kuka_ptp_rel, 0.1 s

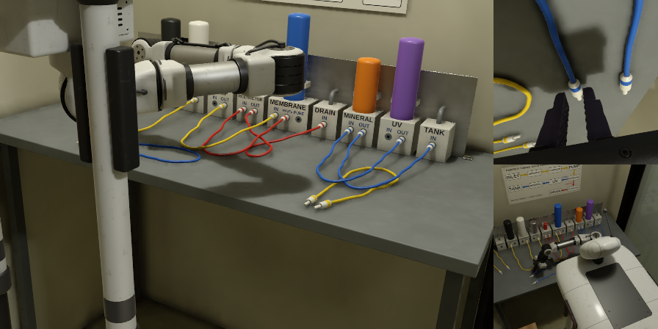R joints 41 92 -91 130 98 -58 -13, 552 261 38, -10 49 -87, -98 -19 0, 18. Torso joints 590. Base. Camera -470 -717 479, 81 46 -36, 51 -86 4

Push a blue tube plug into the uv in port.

PTP_REL {A1 -0.55, A2 -0.31, A3 -0.67, A4 -0.08, A5 -0.93, A6 0.36, A7 0.53}
